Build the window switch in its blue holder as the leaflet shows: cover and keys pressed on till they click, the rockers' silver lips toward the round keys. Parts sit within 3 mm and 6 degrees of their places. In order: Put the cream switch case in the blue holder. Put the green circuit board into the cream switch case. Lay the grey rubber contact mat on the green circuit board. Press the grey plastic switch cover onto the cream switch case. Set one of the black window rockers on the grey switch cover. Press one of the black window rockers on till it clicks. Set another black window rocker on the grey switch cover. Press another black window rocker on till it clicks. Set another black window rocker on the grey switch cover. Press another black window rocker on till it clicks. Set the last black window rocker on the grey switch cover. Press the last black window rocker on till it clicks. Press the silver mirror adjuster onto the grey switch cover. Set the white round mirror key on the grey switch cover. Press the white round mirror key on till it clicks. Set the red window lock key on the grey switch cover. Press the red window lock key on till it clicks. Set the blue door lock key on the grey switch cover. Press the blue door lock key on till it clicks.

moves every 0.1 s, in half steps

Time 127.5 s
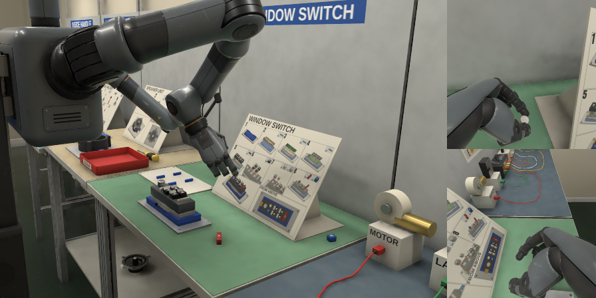C515 R504587523538578549533538414019t517522624i526571625m506544574r487540567e505488463 L496606620527575439421481442002t516467623i524442625m506456566r487460559e389519621

L391474492t504485495i499514494m500499498e402462511
L394494470497500500500t504484495i499516494r500499499e401482501
L408500440498496499500m500499499
L426502414500492500500r500499499
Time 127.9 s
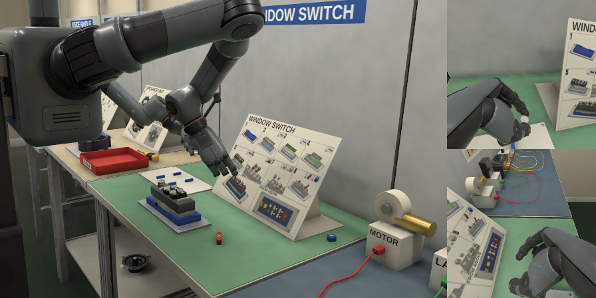C515 R503587523538578549533538414019t517522624i526571625m506544574r487540567e505488463 L473602614529574440422481440001t516467623i524442625m506455564r487458557e367513622

L446500396500490500500r500499499
L463502386497488500500e459510493
L472502383497486500500
L474502384499486502500t504486496i499514494
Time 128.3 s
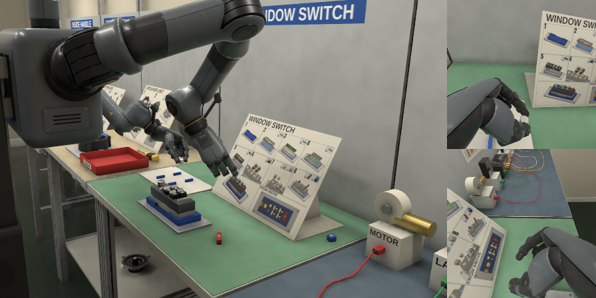C515 R504587523538578549533538414019t517522624i526571625m506544574r487540567e505488462 L464602590534575443428481433002t516467623i524442625m506455563r486457556e357515621

L477500386500488500500t504488496i499513495
L481504391500488500500t504489497i499511496
L483504402500490500500t503493498i499507497
L483506420500492500500
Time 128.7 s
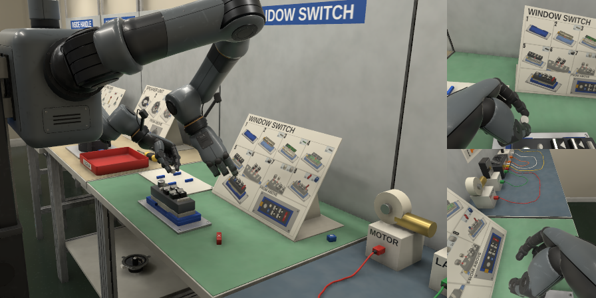C515 R504587523539578549533538414019t517522624i526571625m506544574r487540567e505488462 L459602566539575446435481426002t516467623i524442625m506455563r486457556e359524620

L485512441498494499500r500500501
L489512463i499507498m500500501e512526496
L496506485
L500502497
